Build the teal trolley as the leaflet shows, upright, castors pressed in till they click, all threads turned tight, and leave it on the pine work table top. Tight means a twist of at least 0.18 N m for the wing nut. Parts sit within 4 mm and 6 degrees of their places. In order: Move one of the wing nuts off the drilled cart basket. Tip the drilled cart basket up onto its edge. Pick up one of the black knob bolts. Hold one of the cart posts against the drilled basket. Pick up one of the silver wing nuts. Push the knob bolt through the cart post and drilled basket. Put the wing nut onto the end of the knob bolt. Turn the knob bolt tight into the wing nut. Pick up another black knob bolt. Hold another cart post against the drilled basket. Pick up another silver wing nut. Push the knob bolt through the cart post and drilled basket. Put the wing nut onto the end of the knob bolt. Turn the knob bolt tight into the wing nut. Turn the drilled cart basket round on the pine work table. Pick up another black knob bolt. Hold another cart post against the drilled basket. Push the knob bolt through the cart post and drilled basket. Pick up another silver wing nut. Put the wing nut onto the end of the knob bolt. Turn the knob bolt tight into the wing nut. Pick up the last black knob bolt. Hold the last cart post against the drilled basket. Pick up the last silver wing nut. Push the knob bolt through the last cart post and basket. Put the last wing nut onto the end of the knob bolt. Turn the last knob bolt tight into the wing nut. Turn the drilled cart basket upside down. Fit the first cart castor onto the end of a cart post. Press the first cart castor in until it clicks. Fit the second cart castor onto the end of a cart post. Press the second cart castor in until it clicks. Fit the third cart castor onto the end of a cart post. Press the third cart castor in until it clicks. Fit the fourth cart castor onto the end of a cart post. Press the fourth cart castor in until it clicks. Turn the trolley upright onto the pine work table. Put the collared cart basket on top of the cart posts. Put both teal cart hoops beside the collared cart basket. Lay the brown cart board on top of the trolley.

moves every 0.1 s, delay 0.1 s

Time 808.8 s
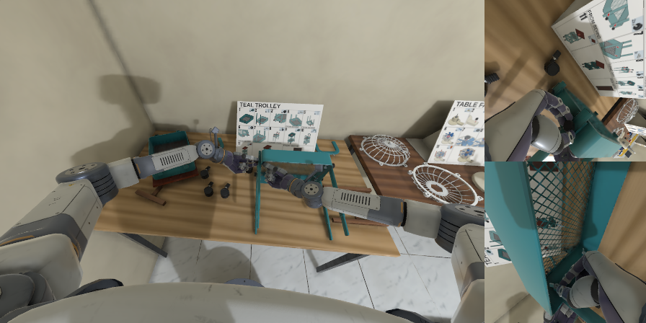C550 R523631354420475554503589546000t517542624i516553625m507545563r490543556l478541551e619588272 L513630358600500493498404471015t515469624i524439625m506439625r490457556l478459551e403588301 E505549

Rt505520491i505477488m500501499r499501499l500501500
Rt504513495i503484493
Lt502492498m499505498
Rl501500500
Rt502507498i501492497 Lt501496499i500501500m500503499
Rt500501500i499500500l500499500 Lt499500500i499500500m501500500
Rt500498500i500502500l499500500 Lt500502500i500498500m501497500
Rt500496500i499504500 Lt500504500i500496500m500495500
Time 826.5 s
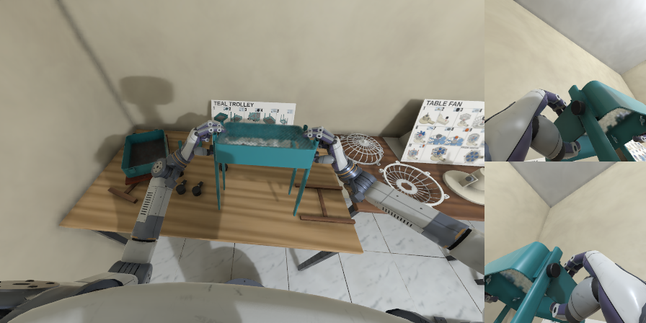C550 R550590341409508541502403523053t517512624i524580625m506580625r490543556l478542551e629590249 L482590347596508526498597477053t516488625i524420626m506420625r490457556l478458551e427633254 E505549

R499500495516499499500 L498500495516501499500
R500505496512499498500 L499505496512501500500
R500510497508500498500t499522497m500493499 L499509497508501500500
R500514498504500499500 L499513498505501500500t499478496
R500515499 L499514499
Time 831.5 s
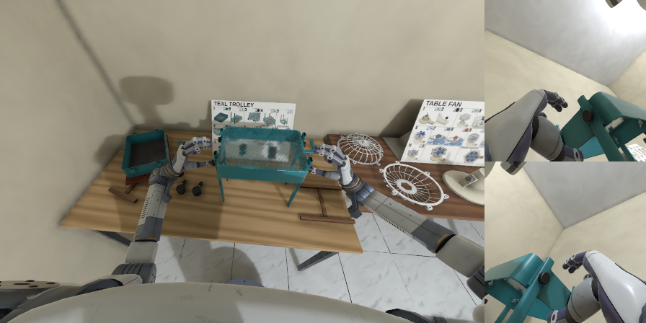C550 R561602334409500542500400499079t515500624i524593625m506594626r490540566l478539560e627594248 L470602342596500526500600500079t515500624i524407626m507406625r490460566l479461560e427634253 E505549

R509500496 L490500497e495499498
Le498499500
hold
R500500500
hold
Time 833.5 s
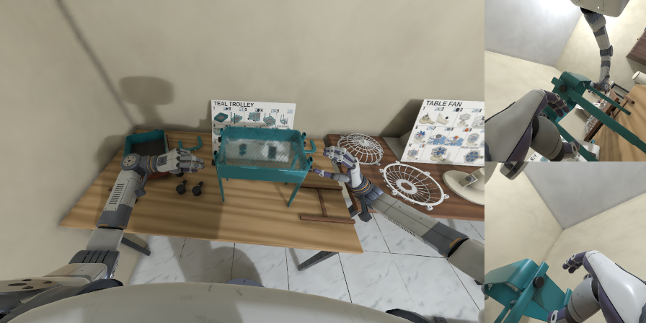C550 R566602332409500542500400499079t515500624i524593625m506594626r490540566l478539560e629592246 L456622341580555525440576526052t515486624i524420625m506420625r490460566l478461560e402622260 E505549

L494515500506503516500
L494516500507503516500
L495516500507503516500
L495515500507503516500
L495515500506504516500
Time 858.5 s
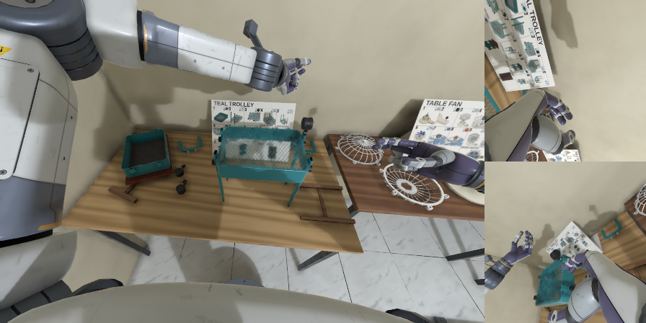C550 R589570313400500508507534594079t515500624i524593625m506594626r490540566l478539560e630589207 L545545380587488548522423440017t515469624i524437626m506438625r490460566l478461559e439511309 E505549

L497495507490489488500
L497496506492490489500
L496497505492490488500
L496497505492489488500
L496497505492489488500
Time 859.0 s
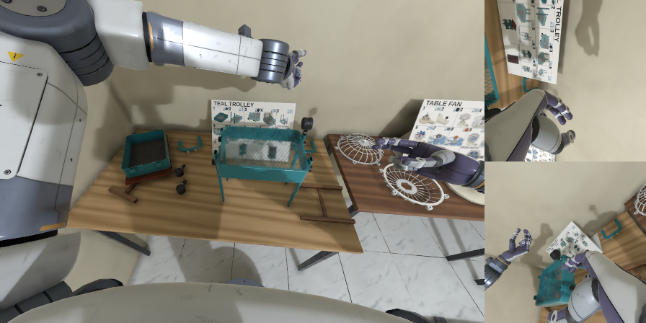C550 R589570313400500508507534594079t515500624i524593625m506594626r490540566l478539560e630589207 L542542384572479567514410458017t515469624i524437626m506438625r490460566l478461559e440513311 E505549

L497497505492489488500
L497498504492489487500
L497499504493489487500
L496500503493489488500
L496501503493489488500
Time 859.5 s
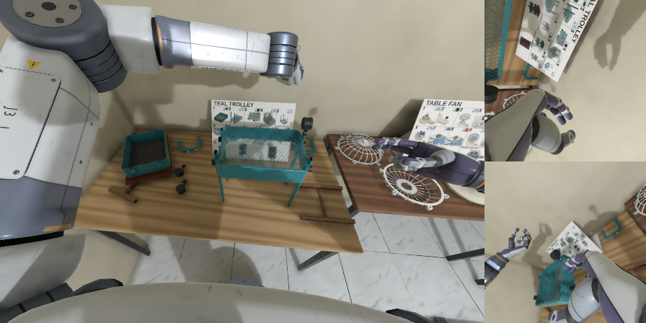C550 R589570313400500508507534594079t515500624i524593625m506594626r490540566l478539560e630589207 L539540387548476584497403474017t515469624i524437626m506438625r490460566l478461559e443517313 E505549

L496501502494489487500
L497500502494489487500
L497501502494489487500
L497501502494489487500
L497501501494489487500
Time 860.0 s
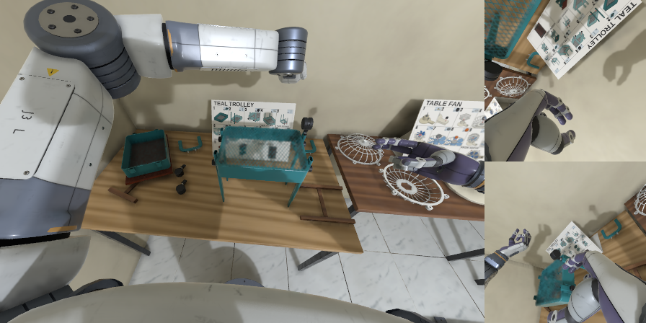C550 R589570313400500508507534594079t515500624i524593625m506594626r490540566l478539560e630589207 L536541389524478595478404484017t515469624i524437626m506438625r490460566l478461559e446520314 E505549

L497501500494489486500
L497502499495489486500
L498502499495489487500
L498502500495489487500
L498502500495490487500
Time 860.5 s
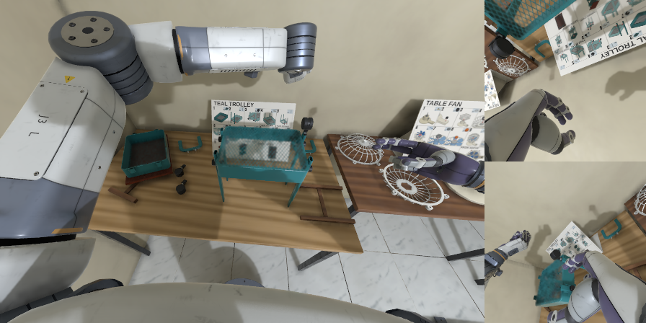C550 R589570313400500508507534594079t515500624i524593625m506594626r490540566l478539560e630589207 L534542389501485599459410487017t515469624i524437626m506438625r490460566l478461559e449523315 E505549

L498502499497494492500
hold
hold
hold
L499501500498495494500
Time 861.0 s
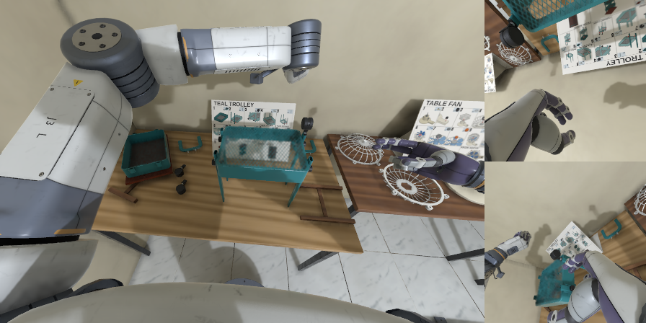C550 R589570313400500508507534594079t515500624i524593625m506594626r490540566l478539560e630589207 L533543389490490599449415486017t515469624i524437626m506438625r490460566l478461559e450524316 E505549

L499501499496490488500e506499499
L499502498495489486500
L498502497496489486500
L498503497496489486500
L498502497495489486500
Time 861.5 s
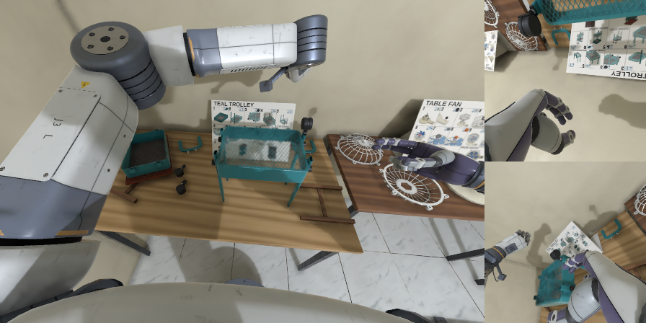C550 R589570313400500508507534594079t515500624i524593625m506594626r490540566l478539560e630589207 L531544388472501596434427482017t515469624i524437626m506438625r490460566l478461559e453525316 E505549

L499502497495489486500
L499502496496489486500
L500502496496489486500
L500501496496489486500
L500502495496489486500
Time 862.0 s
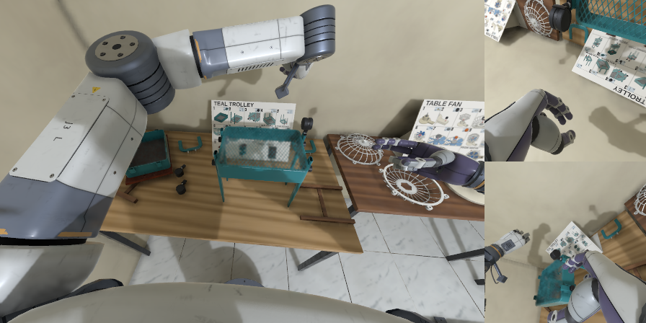C550 R589570313400500508507534594079t515500624i524593625m506594626r490540566l478539560e630589207 L530546385454521586421446471017t515469624i524437626m506438625r490460566l478461559e456528316 E505549

L500502495497489486500
L501502495497489486500
L501502495496489486500
L501503495496490487500e503499499
L502503494496489486500e503495498
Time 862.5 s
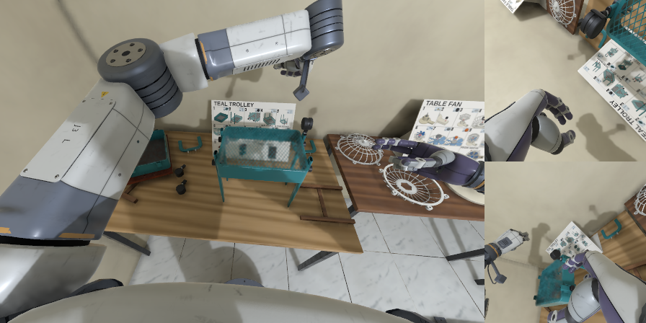C550 R589570313400500508507534594079t515500624i524593625m506594626r490540566l478539560e630589207 L530548382446538575417464458017t515469624i524437626m506438625r490460566l478461559e458530316 E505549

L503502493496489486500e504492497
L503502493496489486500
L503503494496489486500
L504504494496489486500e503499499
L504504493496489486500e504493498
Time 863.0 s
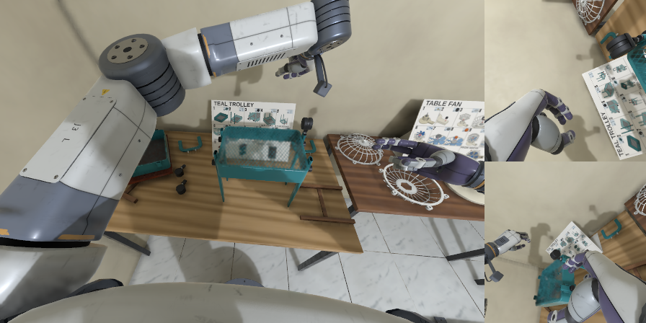C550 R589570313400500508507534594079t515500624i524593625m506594626r490540566l478539560e630589207 L531551378445560558420484442017t515469624i524437626m506438625r490460566l478461559e460528315 E505549

L505504492496488486500e503496498
L506504492496488486500
L507505493496489486500
L507506493495489487500e504500499
L507506492495488487500e503495497
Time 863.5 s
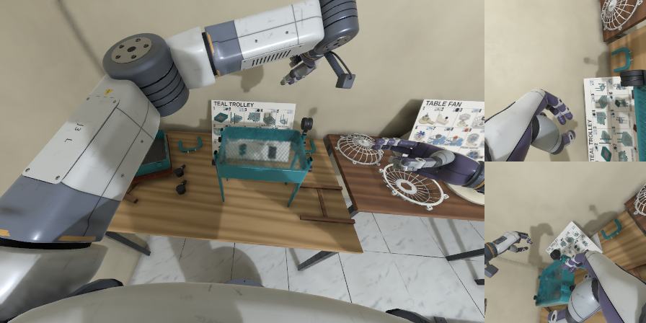C550 R589570313400500508507534594079t515500624i524593625m506594626r490540566l478539560e630589207 L535554373452576543431497428017t515469624i524437626m506438625r490460566l478461559e462528315 E505549

L508505491496488487500e504498498
L509507491496489487500e504503500
L510508492495488487500e505502499
L510508492495488487500e505497498
L510508492495488487500e505500499
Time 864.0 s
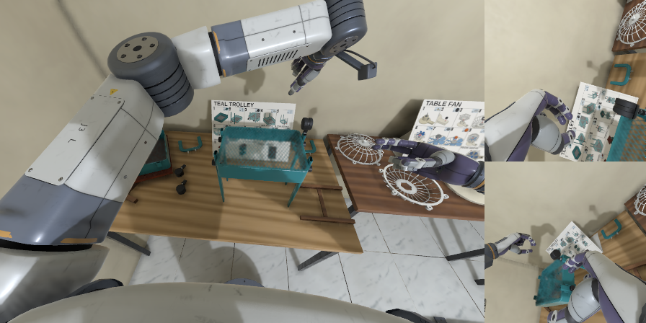C550 R589570313400500508507534594079t515500624i524593625m506594626r490540566l478539560e630589207 L541559368466591524452506413017t515469624i524437626m506438625r490460566l478461559e465527314 E505549

L511508491495488487500e505504500
L512509491495487487500
L512510491495487488500
L512510491494487489500e507503498
L513510491494487489500e507497496
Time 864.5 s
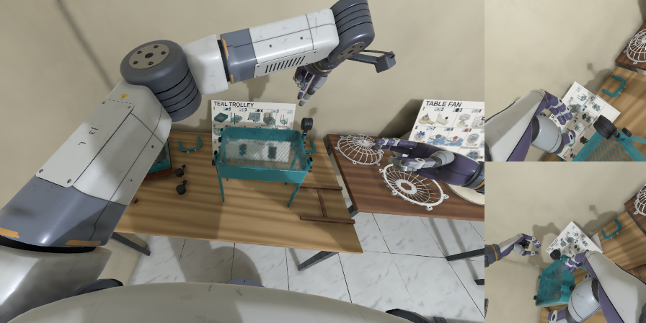C550 R589570313400500508507534594079t515500624i524593625m506594626r490540566l478539560e630590207 L547563363483598511473506404017t515469624i524437626m506438625r490460566l478461559e468530314 E505549

L512510492495488489500
L511510492496490490500
L508512495496493493500
L505512497497495496500
L502509498499497498500
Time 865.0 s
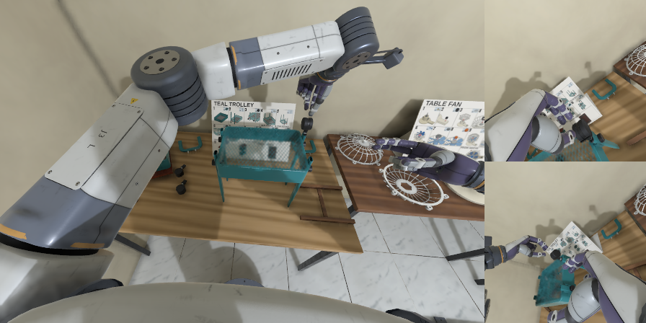C550 R589570313400500508507534594079t515500624i524593625m506594626r490540566l478539560e630589207 L553570359499600500493500400017t515469624i524437626m506438625r490460566l478461559e471533314 E505549

R500500500 L501506499
hold
L500501500
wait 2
L500501500
L500503500
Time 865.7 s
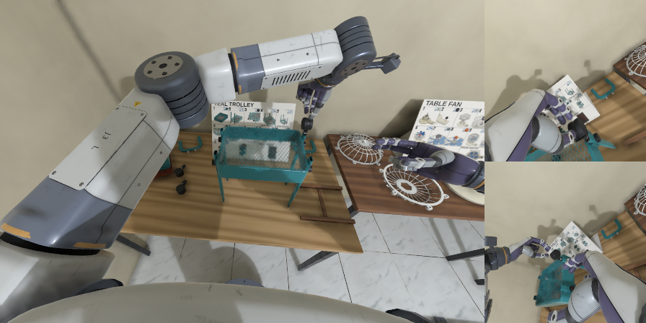C550 R589570313400500508507534594079t515500624i524593625m506594626r490540566l478539560e630589207 L553572358500600500494500400017t515469624i524437626m506438625r490460566l478461559e471534314 E505549

L500505501
L500507501
L500507500
L501506500
L500506500
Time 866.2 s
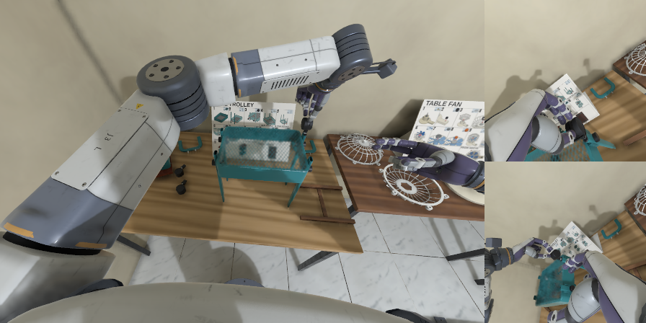C550 R589570313400500508507534594079t515500624i524593625m506594626r490540566l478539560e630589207 L554574358500600500493500400017t515469624i524437626m506438625r490460566l478461559e471535314 E505549

L500506500
L500506500
L501508500
L501510499
L501511499t499501501i499501500
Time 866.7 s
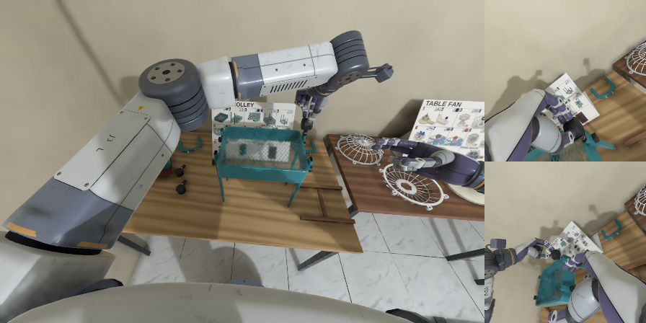C550 R589570313400500508507534594079t515500624i524593625m506594626r490540566l478539560e630589207 L554576359500600501494501400017t515468624i524436626m506436626r490460566l478461559e471537315 E505549

L500513499m501503499
L500515499t499502501m501504499
L500515500i500502500m500505499
L501516500
Lm500506499
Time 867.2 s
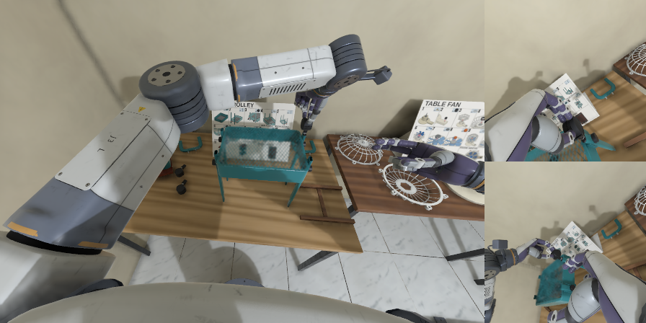C549 R589570313400500508507534594079t515500624i524593625m506594626r490540566l478539560e630590208 L554577359501600502494502400019t515469624i524436626m507434626r490460566l478461559e471537316 E505549

Li500502499m500506498
Lt500501501m500507498
hold
Lt500497500m499504499
L500515499t501492498i499503500m499505499r500500498l501500498
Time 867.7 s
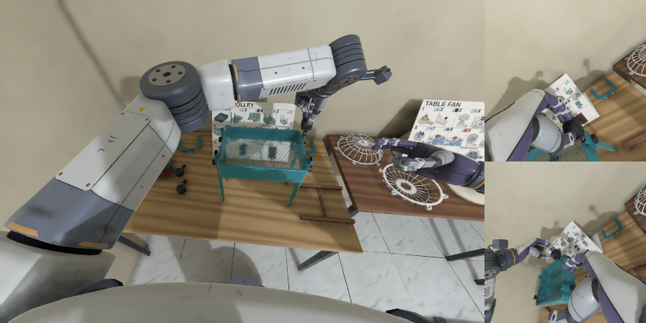C549 R589570313400500508507534594079t515500624i524593625m506594626r490540566l478539560e631590208 L554577360501600502494502400020t515470625i524437625m507435625r490460566l478461559e471537316 E505549

L500514499r500500497
L500512500l501500497
L500507500r500500497
L501503500r500500497l500500498e500497499
L501498500
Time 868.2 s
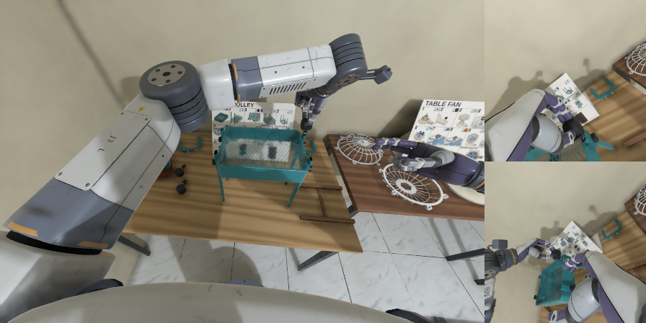C550 R589570313400500508507534594079t515500624i524593625m506594626r490540566l478539560e630589207 L554577359500600501494501400018t515468624i523436626m506434626r490460562l479461556e471537315 E505549

L500494499m500505498r500499498l500499498
L500490499t500494498i500504499r500499498
L500489500t500498499i500501499m500502499
L500492500t499506502i501497501m500498501r500501506l500501505
L500495500
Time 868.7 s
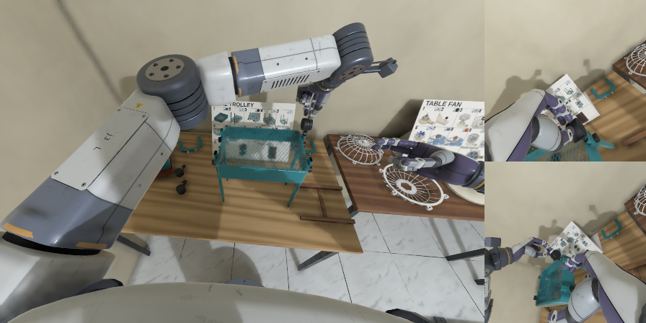C550 R589570313400500508507534594079t515500624i524593625m506594626r490540566l478539560e630589207 L554573359500600500494500400008t516462622i523441625m506439624r490459560l479460554e471535314 E505549

Lr500500505
hold
L500500500
hold
L500499500t500505500i500495500m500495500
L497495499500502500500t500517500i500483500m500483500
L493488498501504500500t500517500m500483500
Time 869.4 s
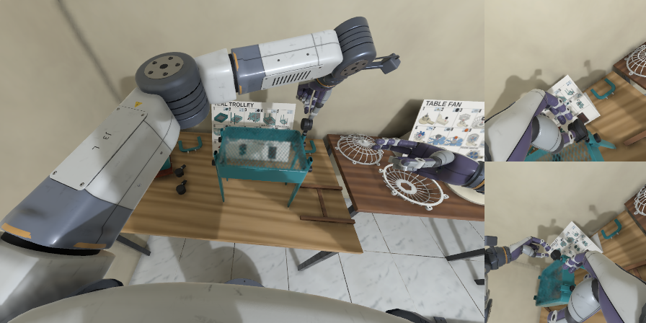C550 R589570313400500508507534594079t515500624i524593625m506594626r490540566l478539560e630589207 L554572358500600500494500400019t515470625i524436626m506436625r490460566l478461559e471534314 E505549

L487478496502507501500e481484501
L480469494503510502500m500496500e473472499
L473464494503513502500e464472499
L468463494503515502500
L463469497504517503500
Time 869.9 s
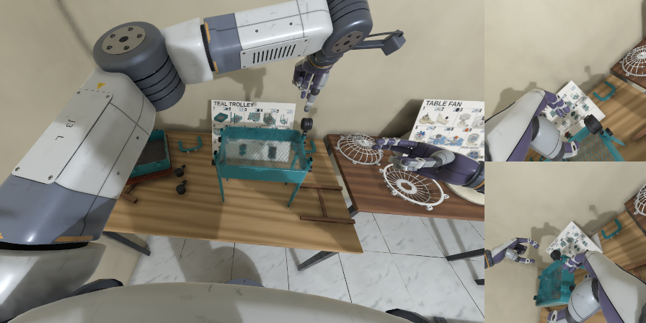C550 R589570313400500508507534594079t515500624i524593625m506594626r490540566l478539560e630589207 L545558356498600505478504403052t515487625i524420626m506420625r490460566l478461559e459524314 E505549

L460478501504517503500
L456489505504517502500
L454499507504517502500
L454509509503516503500
L454517511503515503500
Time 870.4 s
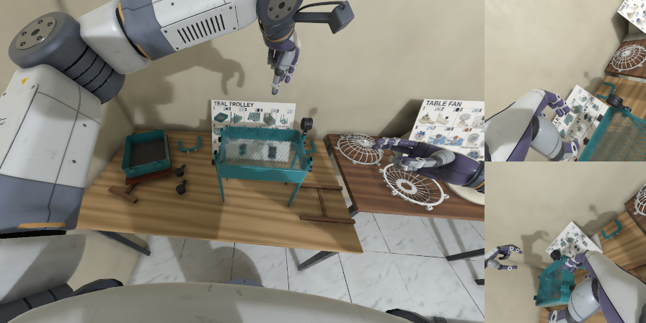C550 R589570313400500508507534594079t515500624i524593625m506594626r490540566l478539560e630589207 L523548357496599514448510415052t515487625i524420626m506419625r490460566l478461559e432524315 E505549

L455522512503514502500
L455525512503514502500
L456528510504514502500
L456530509504515502500
L456530507503515503500
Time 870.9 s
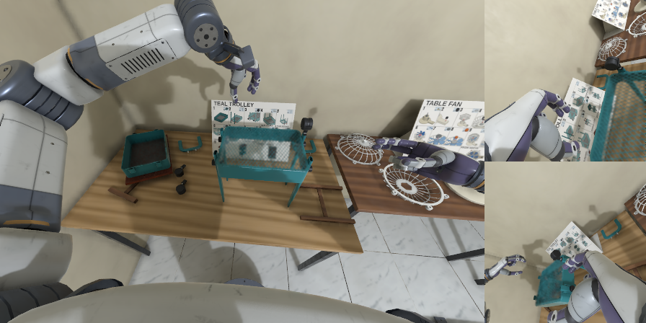C550 R589570313400500508507534594079t515500624i524593625m506594626r490540566l478539560e630589207 L498560363497597522427513433052t515487625i524420626m506419625r490460566l478461559e406538310 E505549

L456530504503515503500e463521478
L458528500504516502500e463518474
L460526497504517502500
L461525493504517503500
L464523489505517503500
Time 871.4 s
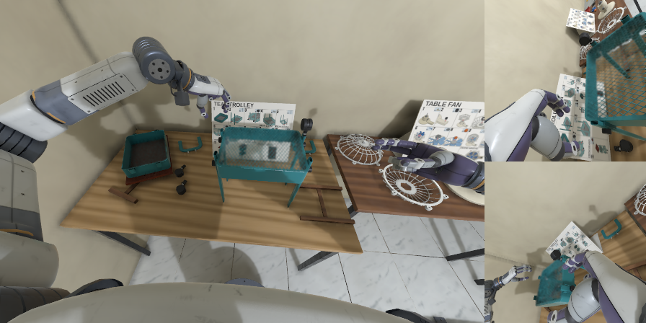C550 R589570313400500508507534594079t515500624i524593625m506594626r490540566l478539560e630590207 L475577365500595530410513459052t515487625i524420626m506419625r490460566l478461559e386551298 E505549

L467523486505517503500
L468526483504518503500
L469529481504518502500
L469534481504517503500
L471538482504516503500
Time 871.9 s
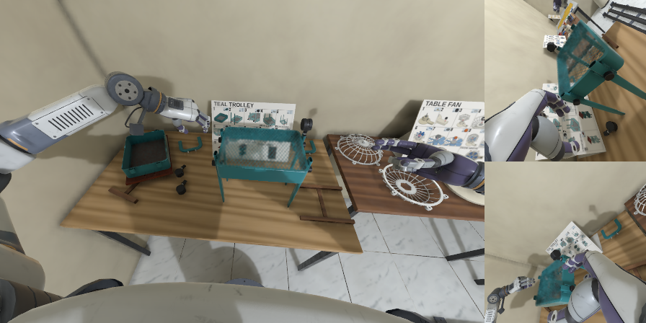C550 R589570313400500508507534594079t515500624i524593625m506594626r490540566l478539560e630590207 L455592356507592538401510495052t515487625i524420626m506419625r490460566l478461559e371559279 E505549

L472542484503515502500
L474545486503514502500
L475548488503513502500
L476548491503511502500
L477548492503510502500e498506494
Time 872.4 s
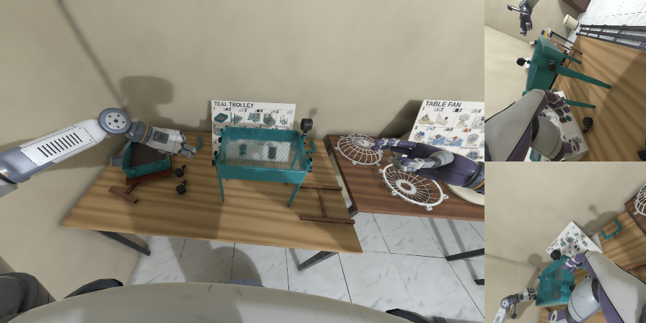C550 R589570313400500508507534594079t515500624i524593625m506594626r490540566l478539560e630590207 L442613349513590541402506519052t515487625i524420626m506419625r490460566l478461559e367564270 E505549

L478549493503510502500
L478547494503510502500
L480546494502509502500
L483544495502507502500
L489537497501505501500
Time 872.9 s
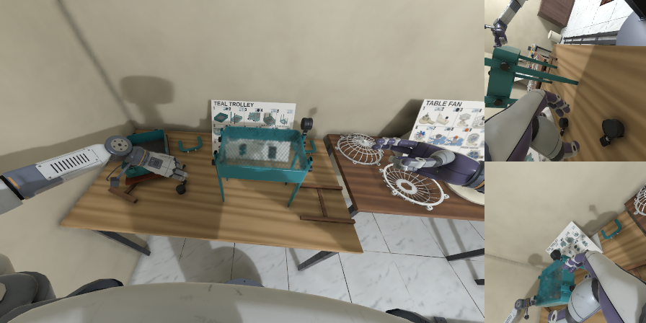C550 R589570313400500508507534594079t515500624i524593625m506594626r490540566l478539560e630589207 L430639345518589542407502537052t515487625i524420626m506419625r490460566l478461559e367569268 E505549

L494528499501503501500
L498518499
L499510499
L500504500
hold
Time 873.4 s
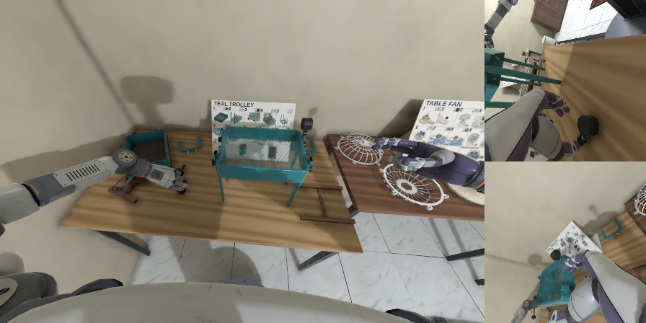C550 R589570313400500508507534594079t515500624i524593625m506594626r490540566l478539560e630589207 L427652344519588543409500542052t515487625i524420626m506419625r490460566l478461559e369574269 E505549

hold
hold
L500502500
L500504500
L500508500
L500512500
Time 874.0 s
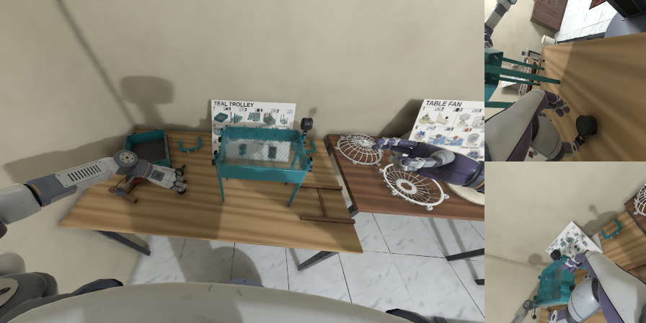C550 R589570313400500508507534594079t515500624i524593625m506594626r490540566l478539560e630589207 L427654344519588543409500542052t515487625i524420626m506419625r490460566l478461559e369575269 E505549

L500514500
L499515500e504504506
L500514500
L500512500
L500510500
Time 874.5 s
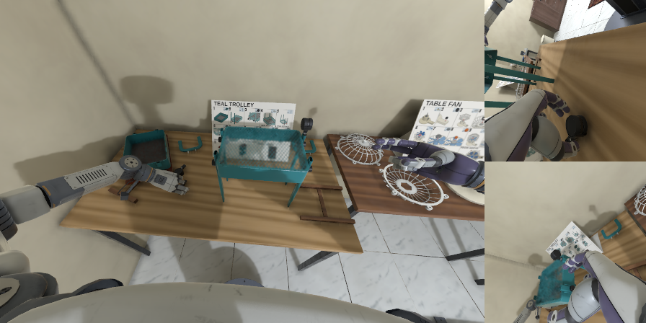C550 R589570313400500508507534594079t515500624i524593625m506594626r490540566l478539560e630589207 L427662344519588543409500542052t515487625i524420626m506419625r490460566l478461559e371578271 E505549

L500506501
L500503500
hold
hold
Lt500494500i500506500m500505500
hold
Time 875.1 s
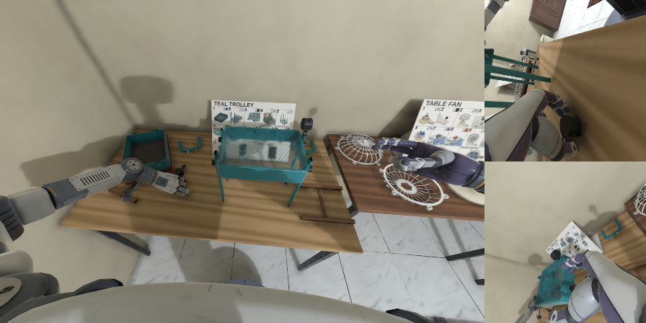C550 R589570313400500508507534594079t515500624i524593625m506594626r490540566l478539560e630589207 L427664344519588543409500541052t515487625i524420626m506419625r490460566l478461559e372579272 E505549

Lt500494500i500506500m500505500
Lt500495500i500507500m500505500
Lt500495500i500507500m500505500
Lt500500499i500502500m500505500
Lt501494499i499504499m500502499
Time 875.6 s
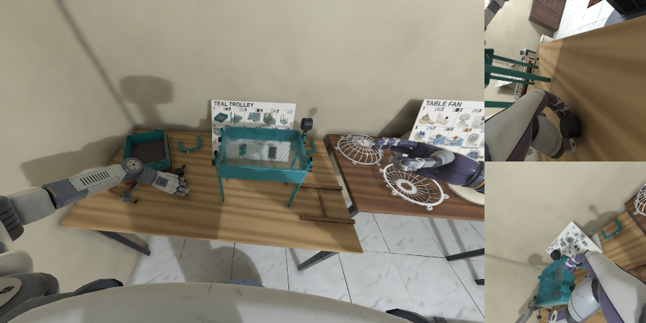C550 R589570313400500508507534594079t515500624i524593625m506594626r490540566l478539560e630589207 L427664344519588543409500541038t515481625i524429626m506427626r490460566l478461559e372579272 E505549

Lt502484497i499507498m500505498r500500498l501500498
Lt502475494i498511497m500508497r500500497
Lt502475494i499512497m500509497l501500497
Li498514497m500511497r500500497
Lr500500497l501500498
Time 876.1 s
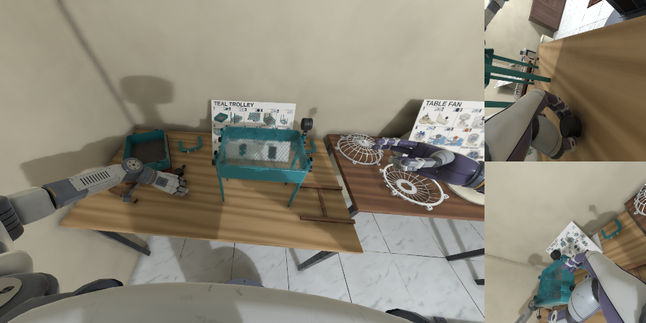C550 R589570313400500508507534594079t515500624i524593625m506594626r490540566l478539560e630589207 L427664344519588543409500541035t515479624i524430626m506428625r490460563l479461557e372579272 E505549

Lr500500497l500500498
Lr500500497l500500498
hold
Lr500499497l500499498
L500498500
L500494500
